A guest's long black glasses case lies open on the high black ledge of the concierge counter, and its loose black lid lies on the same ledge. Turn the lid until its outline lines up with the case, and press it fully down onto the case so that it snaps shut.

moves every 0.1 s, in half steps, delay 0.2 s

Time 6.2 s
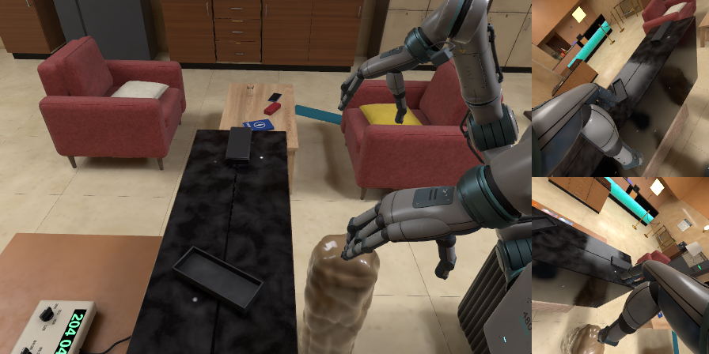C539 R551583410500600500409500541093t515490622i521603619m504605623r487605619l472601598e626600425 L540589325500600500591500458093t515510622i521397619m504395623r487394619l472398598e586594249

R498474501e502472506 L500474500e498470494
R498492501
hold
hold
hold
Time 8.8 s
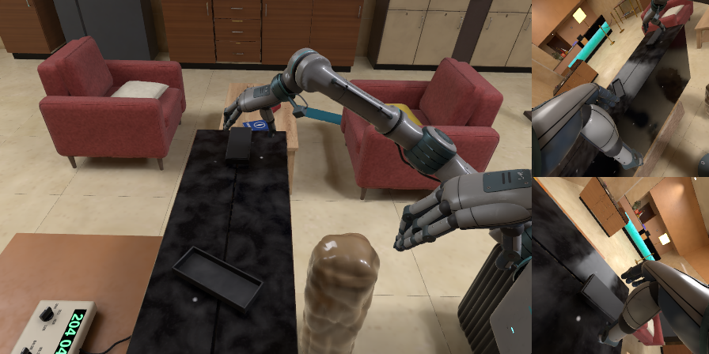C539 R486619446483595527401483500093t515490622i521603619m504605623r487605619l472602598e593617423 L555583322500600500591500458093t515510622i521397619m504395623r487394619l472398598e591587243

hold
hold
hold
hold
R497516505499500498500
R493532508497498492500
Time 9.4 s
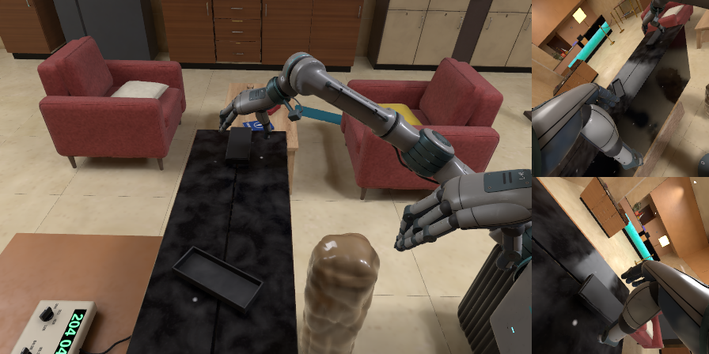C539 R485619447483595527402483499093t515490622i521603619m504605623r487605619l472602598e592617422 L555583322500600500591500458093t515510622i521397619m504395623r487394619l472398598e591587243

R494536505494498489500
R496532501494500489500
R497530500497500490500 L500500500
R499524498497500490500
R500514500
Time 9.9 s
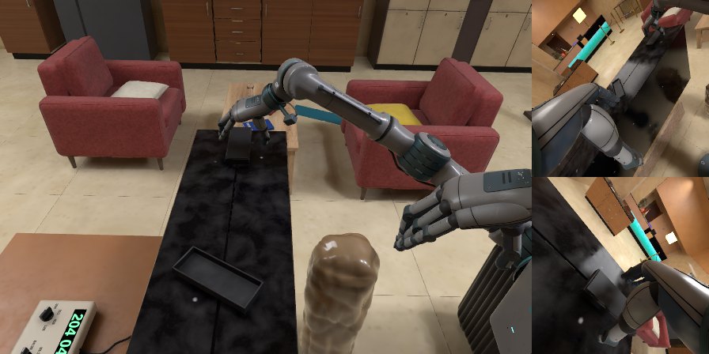C539 R484627448490597523401490499093t515490622i521603619m504605623r487605619l472602598e588619418 L555583322500600500591500458093t515510622i521397619m504395623r487394619l472398598e591587243

hold
hold
hold
Rt500512500i500489503m500488500r500488500l500492504
hold
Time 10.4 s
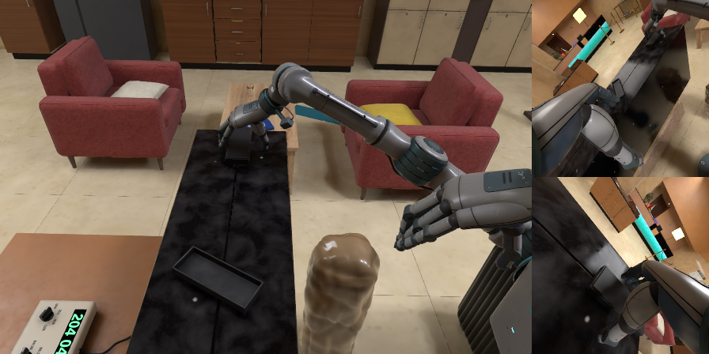C539 R484630448493597522400493499093t515490622i521603619m504605623r487605619l472602598e587619416 L555583323500600500591500458093t515510622i521397619m504395623r487394619l472398598e591587243

Rt500511500i500490503m500489500r500489499l501492504
Rt500512500i500492502m500489500r500490499l501494503
Rt500511500i500485501m500488500r500489500l500493503
Rt500510500i500489501m500488500r500487500l500491503
Rt500506500i500489500m500489500r500488500l500490503
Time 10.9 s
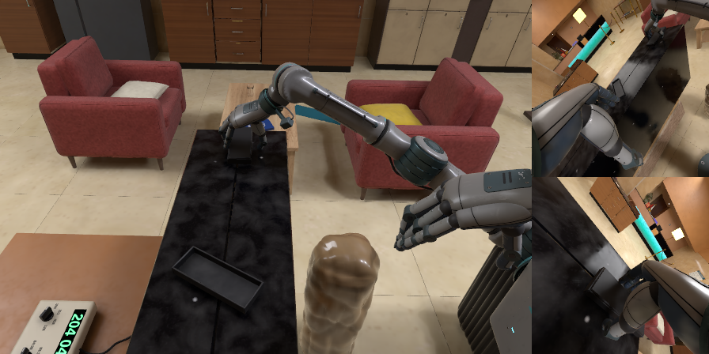C539 R484630448493597523400493499063t515508622i521587623m504587623r488587619l472590604e587618416 L555583322500600500591500458093t515510622i521397619m504395623r487394619l472398598e591587243

Rt500495500i500503500m500495500r500495500l501490502
Rt501503500i500498500m500499500l500496501
Rt502521497i499491500m500497499
Rt503538491i499481498m500492498
Rt502537490i499479498m500489497
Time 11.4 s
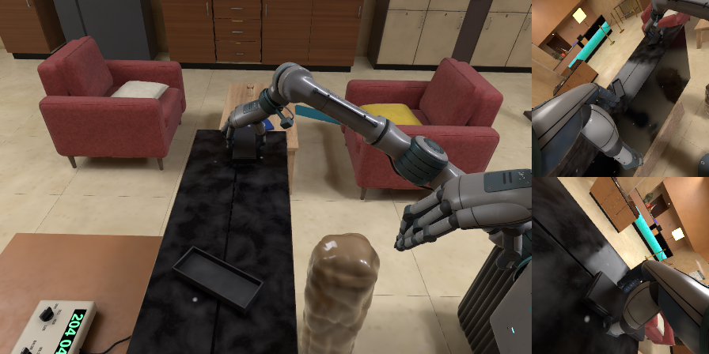C539 R484629448493597523400493499055t515511622i521581623m504581623r488578619l472579607e587618416 L555583322500600500591500458093t515510622i521397619m504395623r487394619l472398598e591587243

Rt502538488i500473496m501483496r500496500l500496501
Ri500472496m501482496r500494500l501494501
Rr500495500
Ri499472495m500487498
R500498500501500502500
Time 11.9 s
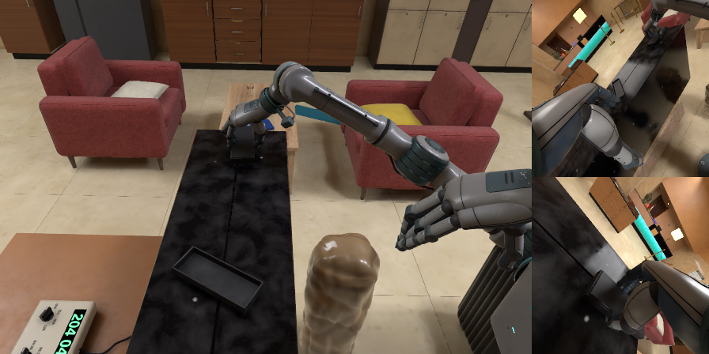C539 R484629448493597523400493499049t515515622i521582623m504577622r488573619l473575608e587618416 L556583322500600500591500458093t515510622i521397619m504395623r487394619l472398598e591587243

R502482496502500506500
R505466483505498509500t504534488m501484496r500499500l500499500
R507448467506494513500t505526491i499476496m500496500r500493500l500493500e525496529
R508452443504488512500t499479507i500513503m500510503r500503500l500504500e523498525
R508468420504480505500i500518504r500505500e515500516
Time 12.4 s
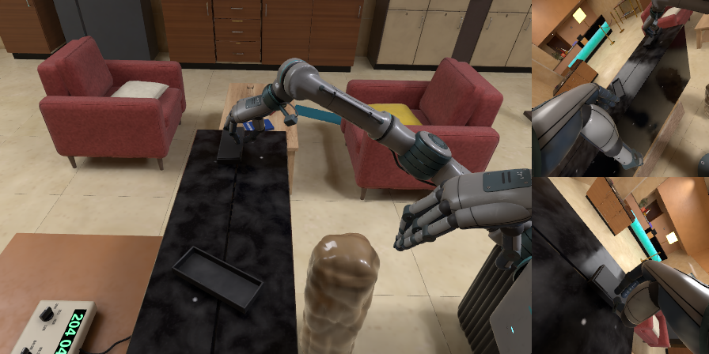C539 R485622444485596525401486497000t517547612i521557619m504563620r488570619l473572608e592618422 L555584323500600500591500458093t515510622i521397619m504395623r487394619l472398598e591587243

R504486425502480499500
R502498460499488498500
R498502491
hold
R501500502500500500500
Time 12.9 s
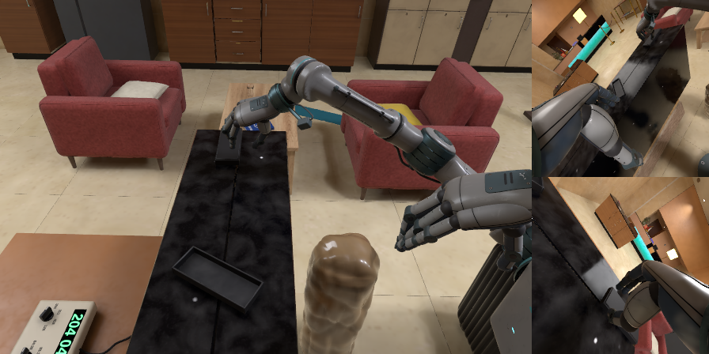C539 R486618430481595524402484485039t515521622i521575623m504575623r488575619l473577607e594618424 L555583322500600500591500458093t515510622i521397619m504395623r487394619l472398598e591587243

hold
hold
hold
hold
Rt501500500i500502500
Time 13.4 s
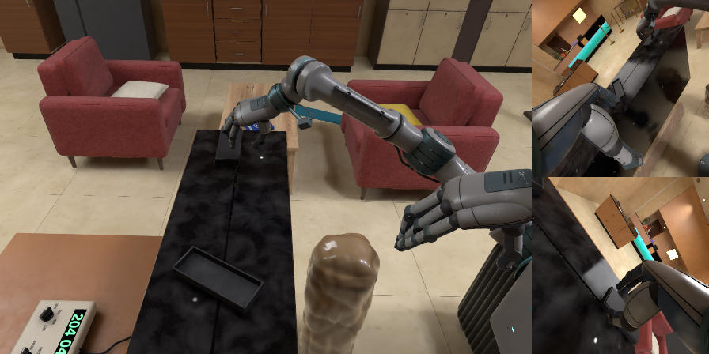C539 R486618430481595525402484485040t515520622i521575623m504575623r488575619l473577607e594618424 L555583322500600500591500458093t515510622i521397619m504395623r487394619l472398598e591587243

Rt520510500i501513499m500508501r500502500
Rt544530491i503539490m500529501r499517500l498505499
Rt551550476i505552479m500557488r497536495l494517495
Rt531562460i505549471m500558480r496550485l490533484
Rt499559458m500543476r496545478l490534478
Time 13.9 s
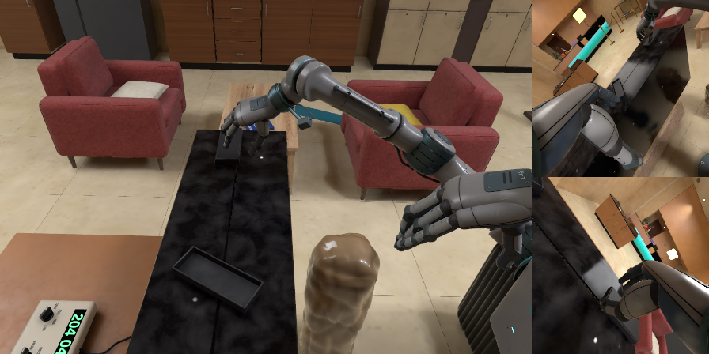C539 R486618430481595524402484485047t557545615i523611615m504604624r486592620l471583606e594618424 L555583322500600500591500458093t515510622i521397619m504395623r487394619l472398598e591587243

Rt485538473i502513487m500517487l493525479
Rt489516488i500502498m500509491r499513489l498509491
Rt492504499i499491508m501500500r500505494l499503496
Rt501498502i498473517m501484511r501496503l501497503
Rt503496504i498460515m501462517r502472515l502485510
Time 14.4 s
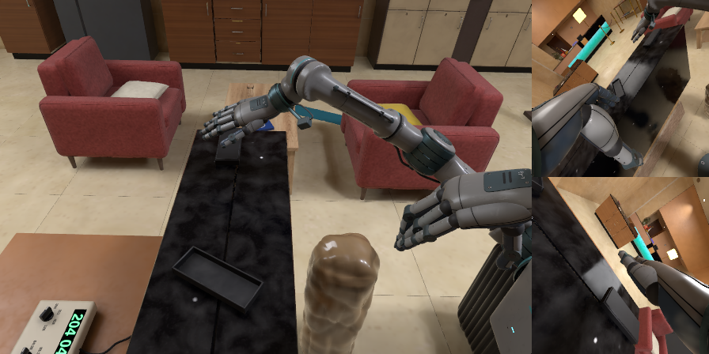C539 R486618430481595524402484485024t558603574i526637596m504647601r483639596l461618584e594618424 L555583322500600500591500458093t515510622i521397619m504395623r487394619l472398598e591587243

Rt506495503i498464508m500455512r503455515l505471513
Rt505495502i499478502m500467505r503458508l505465509
Rt504497501i499490499
Rt502497502i500494499m500491499r501489498
Rr500496499l501494499
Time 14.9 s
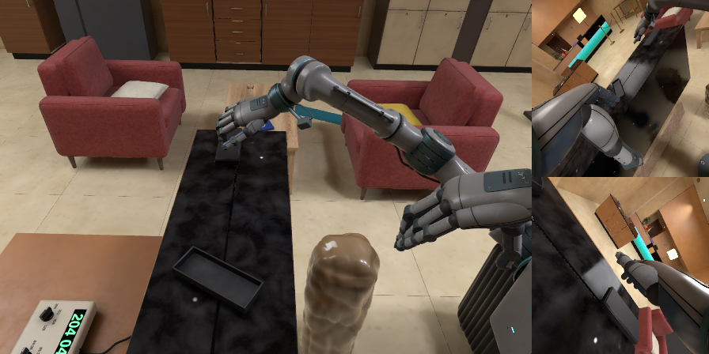C539 R486618430481595524402484485000t563597578i524593611m505598618r486591612l466582597e594618424 L555583322500600500591500458093t515510622i521397619m504395623r487394619l472398598e591587243

R498502504498500501500
R490508516497500505500
R481518531495502509500
R470528549491502515500
R460536562488502520500
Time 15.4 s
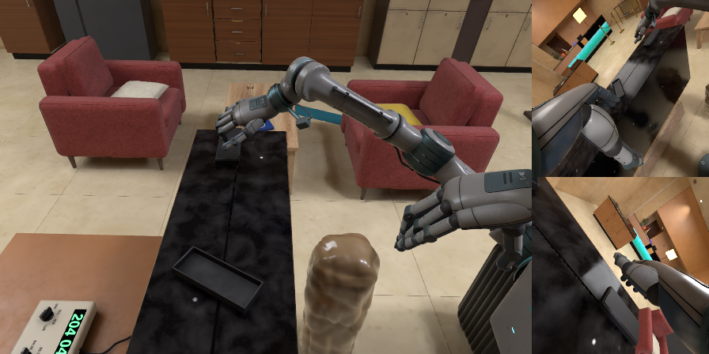C539 R484619434477595522403480486000t564595580i524589610m505593616r486587611l467576596e594619425 L555583322500600500591500458093t515510622i521397619m504395623r487394619l472398598e591587243

R456540570485502522500
R460544565486502521500
R474548541491502515500
R488548520496502508500
R498542507
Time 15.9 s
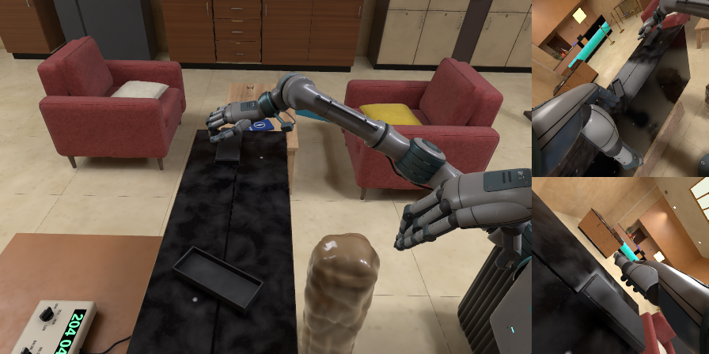C539 R473630449462592512408463491000t564595580i524589610m505593616r486587611l467576596e591626425 L555583323500600500591500458093t515510622i521397619m504395623r487394619l472398598e591587243

R506530501
R520514499e528522529
R534504501e541520536
R544498501
R551498500500500500500
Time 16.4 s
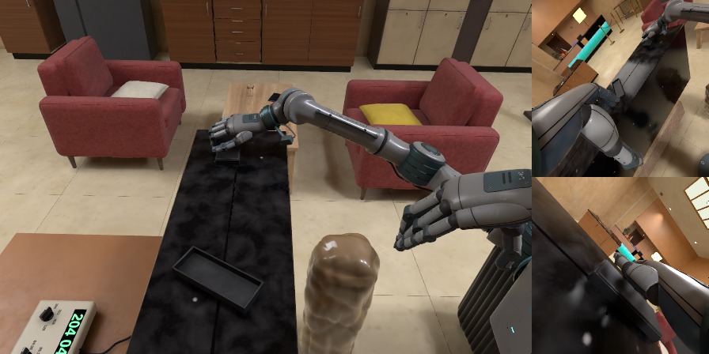C539 R477637450460591512408461491000t564595580i524589610m505593616r486587611l467576596e598632433 L555583322500600500591500458093t515510622i521397619m504395623r487394619l472398598e591587243

R553500499
R550500499
R540500499
R526496500
R508482501
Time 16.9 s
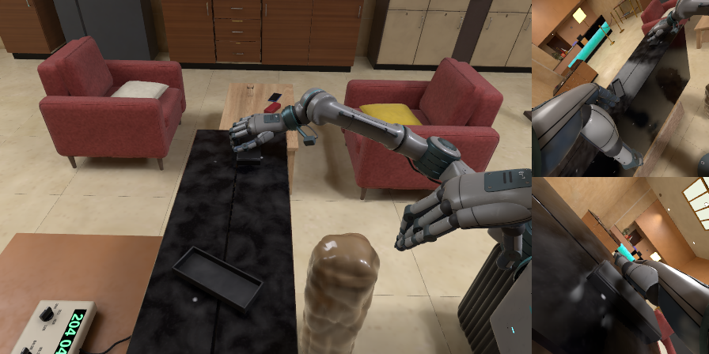C539 R490637450460591512408461491000t564595580i524589610m505593616r486587611l467576596e611634442 L555583323500600500591500458093t515510622i521397619m504395623r487394619l472398598e591587243

R496468498500500497500
R493460491504504489500
R495456484508506481500
R499454480511508476500
R502458480512510473500e451458455
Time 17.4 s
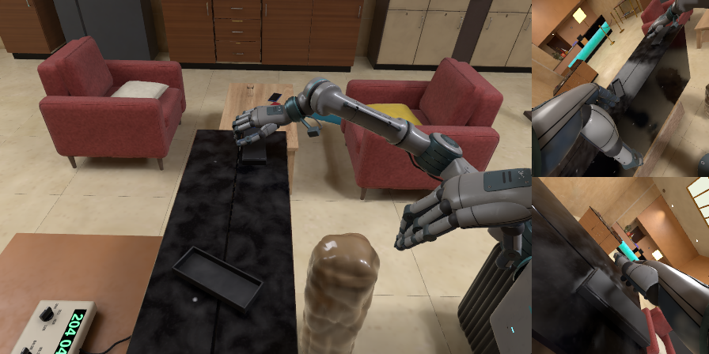C539 R490629448467593515405468493000t564595580i524589610m505593616r486587611l467576596e607628438 L555583323500600500591500458093t515510622i521397619m504395623r487394619l472398598e591587243

R503464482511508476500
R502472483509506480500
R501478489506506485500
R501486494505504491500
hold
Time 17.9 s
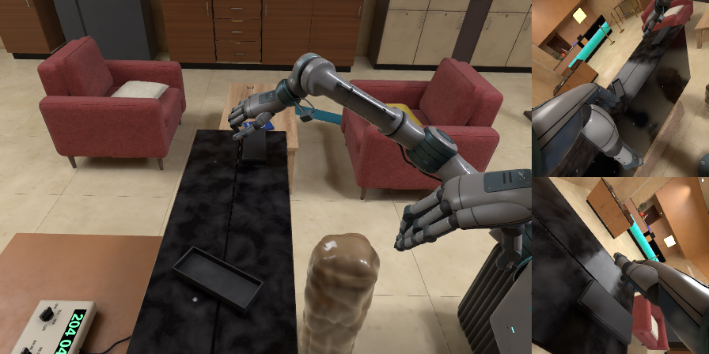C539 R492620444488596525401489498000t564595580i524589610m505593616r486587611l467576596e596618427 L555583322500600500591500458093t515510622i521397619m504395623r487394619l472398598e591587243

R500500500
hold
hold
Rt501500500
Rt509488508i499503504m500501501r500500501
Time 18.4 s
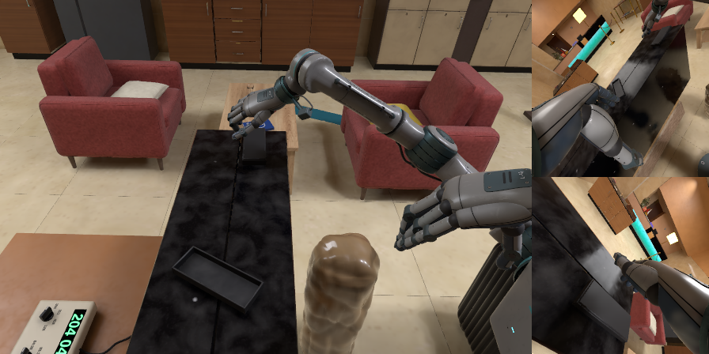C539 R492619444490596527401490498000t564595580i524589610m505593616r486587611l467576596e595617425 L555583323500600500591500458093t515510622i521397619m504395623r487394619l472398598e591587243

Rt510459526i498508508m500505503r500503504l500503502
Rt490430540i498512508m499508505r501513507l502511504
Rt452413534i498511505m499507505r501520506l503522503
Rt446433518i499504502m499507503r501514504l504522499
Rt461462503i500501501m500505502l503513498
Rt480483497i500501500
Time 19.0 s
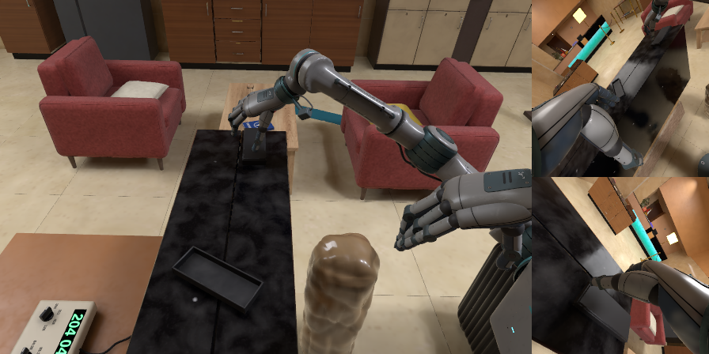C539 R492619444490596527401490498070t546517624i521603619m504601622r487603618l470593601e595617425 L555583322500600500591500458093t515510622i521397619m504395623r487394619l472398598e591587243

Rl501501500
R500502500499500498500t495505498i500494502m500491500r500493500l501495503
R500508503498500494500t498505500i500497501m500498500r500494500l500497502
R498518504497498492500t499499499i500499500r500497500l500499500
R495528507495496491500t500503499i500496501m500496499r500494500l500496502
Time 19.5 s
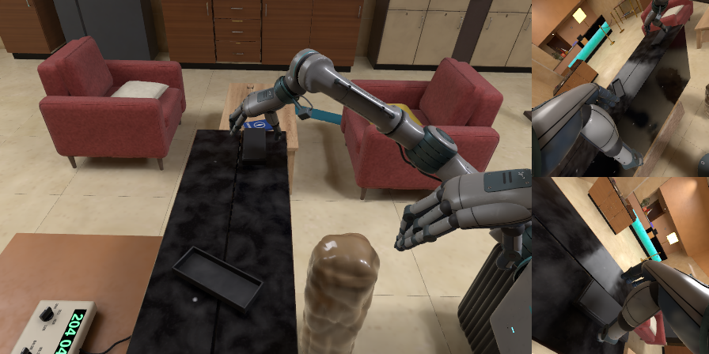C539 R492620444491596526400491498091t515495623i521600620m504601623r487602619l472599600e595617424 L555583322500600500591500458093t515510622i521397619m504395623r487394619l472398598e591587243

R495534507497498490500t500503499m500496499l500496502
R497532502497500492500i500496501m500495500
R500528500t500503500i500498500m500496500
R501524502498500497500i500499500
R501520502t500502500i500498500m500498500
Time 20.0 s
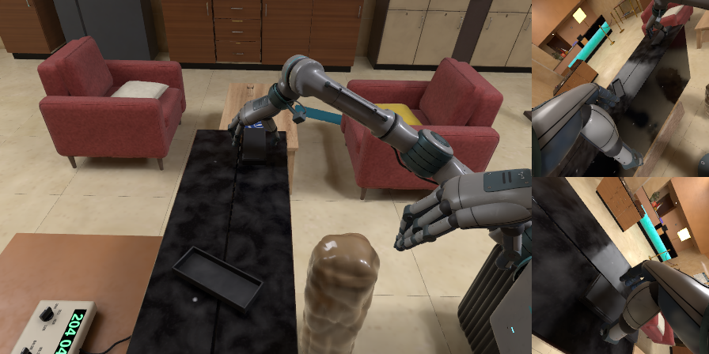C539 R491627445498597523400499497083t515499622i521596621m504597623r487595619l472594602e593619423 L555583322500600500591500458093t515510622i521397619m504395623r487394619l472398598e591587243

hold
hold
hold
hold
R500502500t500508500i500485501m500491500r500491500l501493503
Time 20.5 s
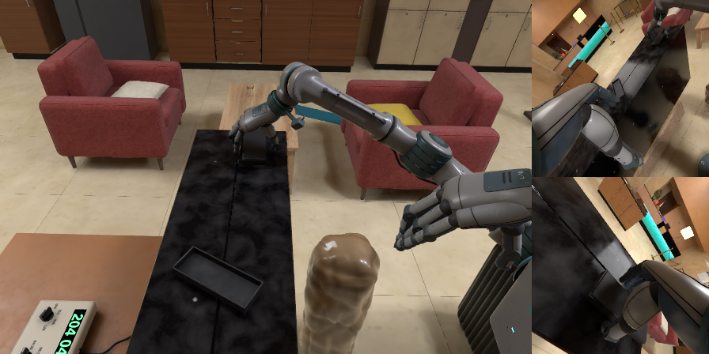C539 R491631445499598522400500497078t515501622i521593621m504594623r487595619l472594602e593620424 L555583322500600500591500458093t515510622i521397619m504395623r487394619l472398598e591587243

R500506500t500511500m500487500r500487500l501490504
Rt500511500i500488501m500488500r500488500l501490503
Rt500508500i500493501m500488500r500488500l500489503
Rt500503500i500493500m500501500r500494500l500493502
Rt501519498i499485499m500498499l500496501
Rt503536492i499479497m500494498r500496500
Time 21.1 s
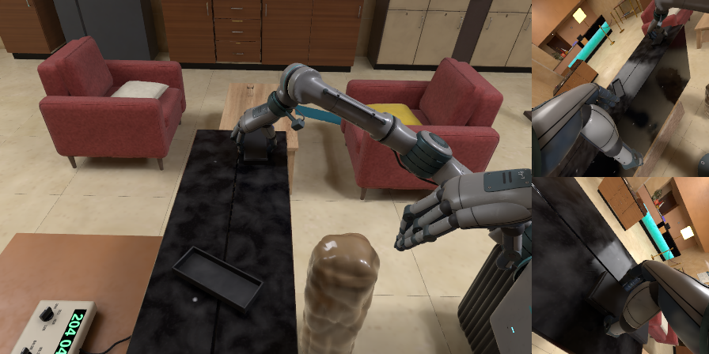C539 R492631445499598522400500497057t515509622i521580623m504581623r487579619l472580607e593620425 L555583322500600500591500458093t515510622i521397619m504395623r487394619l472398598e591587243

Rt503539490i499477496m500492498r500495499
Rt503541487i499471494m500487498l500497500
Ri500470494r501494499l500495501
hold
hold
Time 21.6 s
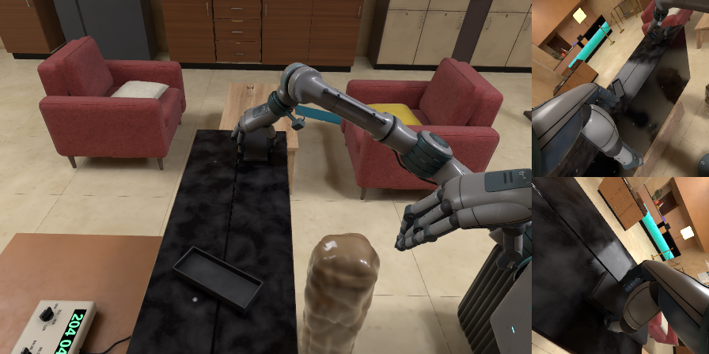C539 R492631445499597522400500497054t515512623i521580623m504581623r487579619l472576607e593620424 L555583322500600500591500458093t515510622i521397619m504395623r487394619l472398598e591587243

hold
R499500498
R499486496
R501470492501498502500
R504454476501496502500t502538487i498471494r500495500
R504448456501492502500t502537488i498472495m500488498e496482482
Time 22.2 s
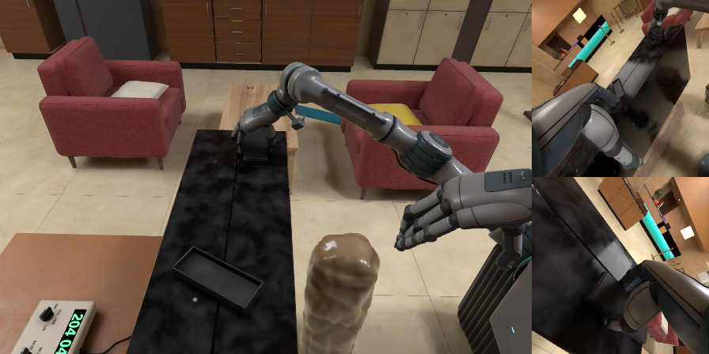C539 R491629445499597522400500497054t516512623i522580623m504581623r488579619l472573608e592618423 L555583323500600500591500458093t515510622i521397619m504395623r487394619l472398598e591587243

R502458432501484502500t502536489i499472495e498492491
R500478413500478500500t502535489e502500499
R498492402500474500500e501502502
R498496397500472500500t501535489e497502500
R498498397500470500500e492502493
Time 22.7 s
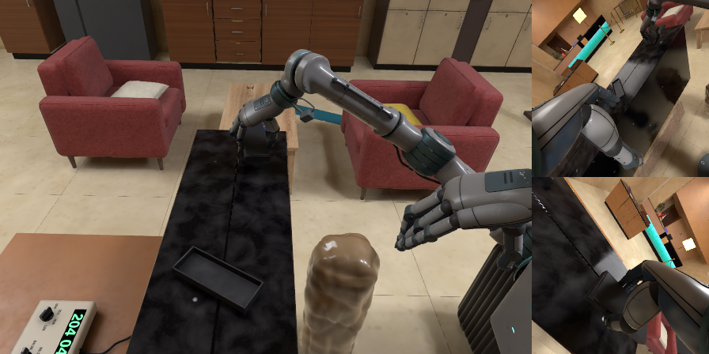C539 R492620428495597523401499483054t516512623i521580623m504581623r487579620l472573608e592616421 L555583322500600500591500458093t515510622i521397619m504395623r487394619l472398598e591587243

R498498397499470498500e489500486
R498498397499472498500e485500481
R499498399499472498500e485498478
R498500397499470498500e483498472
R497500400500472500500e479500471
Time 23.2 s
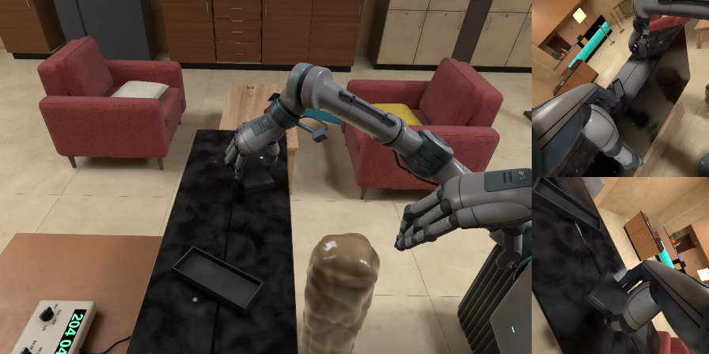C539 R491619399489597521410499457054t516512623i521580623m504581623r487579620l472573608e589616417 L555583322500600500591500458093t515510622i521397619m504395623r487394619l472398598e591587243

R498500397500472500500e478500466
R498498397499470498500e476498457
R499498399499472498500e477496455
R499498399500472500500e479496451
R497498400498472501500e476496445
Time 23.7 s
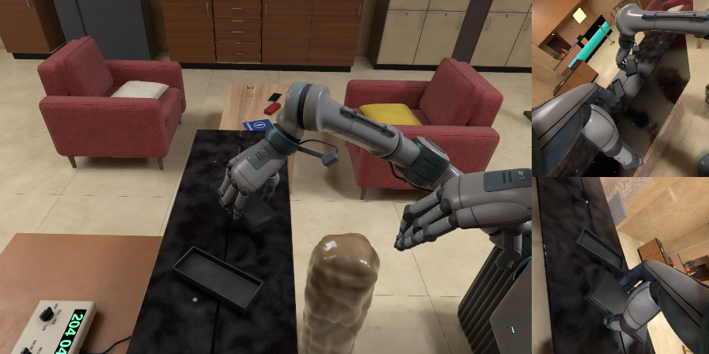C539 R491619371485597517425500434054t516512623i521580623m504581623r487579620l472573608e583615407 L555583323500600500591500458093t515510622i521397619m504395623r487394619l472398598e591587243

R497498400498472501500t500534489i499473495e476496437
R499500409499474498500
R498500420500478500500
R498498440500484500500
R500500462500488500500
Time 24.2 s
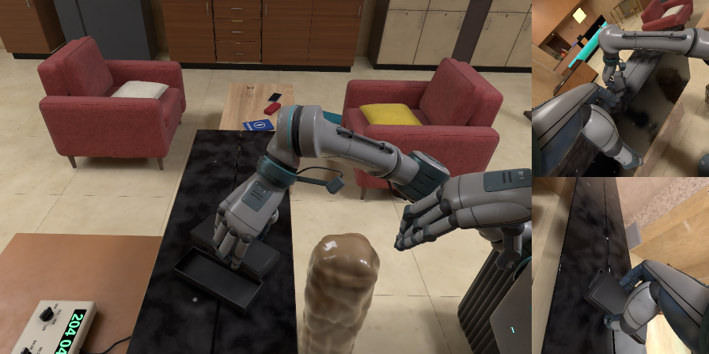C539 R490619345482598513444500417054t515512623i520580623m504581623r487579620l472573608e577614390 L555583322500600500591500458093t515510622i521397619m504395623r487394619l472398598e591587243

R499500483
hold
hold
hold
R489510509
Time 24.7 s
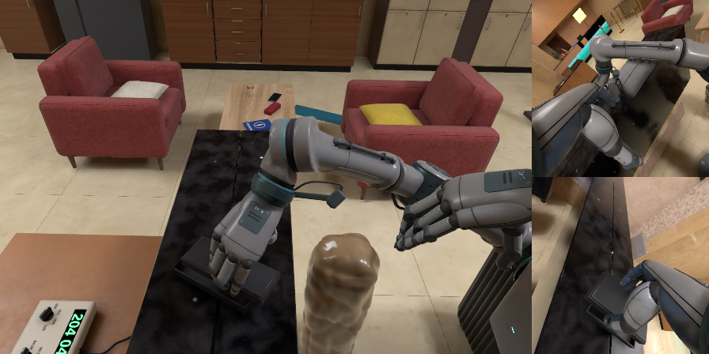C539 R490618337481597511450500413054t515512623i520580623m504581623r487579620l472573608e577613385 L555583323500600500591500458093t515510622i521397619m504395623r487394619l472398598e591587243

R477520516501502502500
R471528518503504500500t499534490m501489498
R472530517
R483526508
R494520502
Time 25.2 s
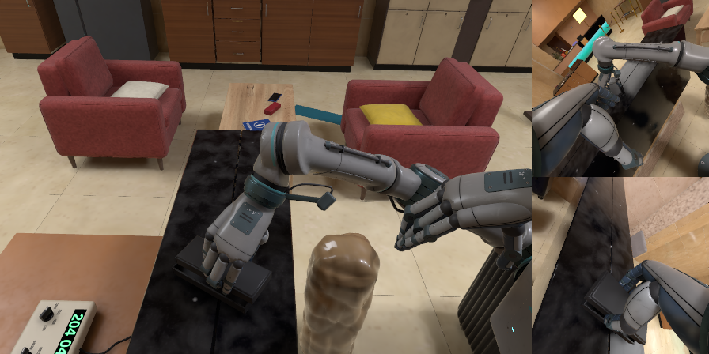C539 R485623341481597513449501414054t515512623i520580623m504581623r487579620l472573608e576615382 L555583323500600500591500458093t515510622i521397619m504395623r487394619l472398598e591587243

R500518500501500502500
R501520502
R500528503
R497536502e493524521
R494536502t506535490r501495499
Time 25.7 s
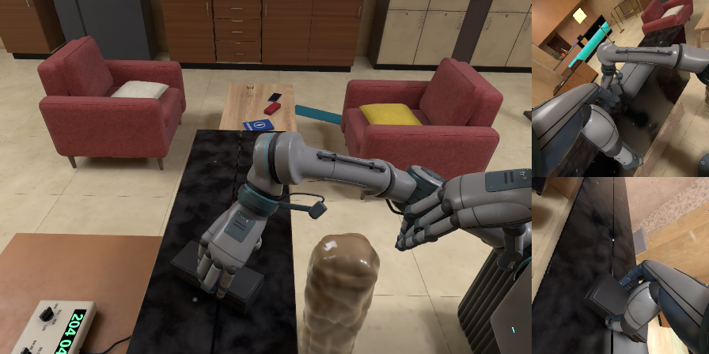C539 R484627341479597513449500414054t512512623i520580623m504581623r487580620l472573608e575617387 L556583322500600500591500458093t515510622i521397619m504395623r487394619l472398598e591587242

R494534502502500496500t507537488i501471495m501487497
Rt507538487i501470495m501486497
R492532503t507539487
R494520502
R494506502r501494500
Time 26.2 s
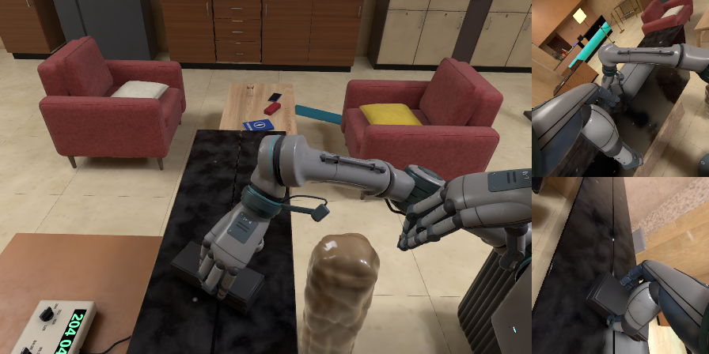C539 R485627341478597513448500415054t511513622i520581623m504582623r487582619l472573608e575618388 L556583322500600500591500458093t515510622i521397619m504395623r487394619l472398598e591587242

R494498502
R497492500
R500488500
R500486500
hold
